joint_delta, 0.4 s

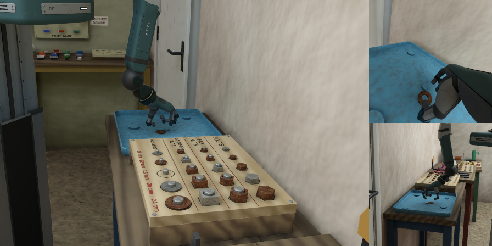R joints -54 86 106 -53 22, 293 370 28, -12 21 -97, 80 60 3, 31, tips 16 15 110, 16 80 113, 7 43 74. Torso joints 906. Base. Camera 817 -826 486, -32 89 -32, 93 36 5

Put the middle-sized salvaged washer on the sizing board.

R504510496498566490t499507498i501491497m500500497 B500500500
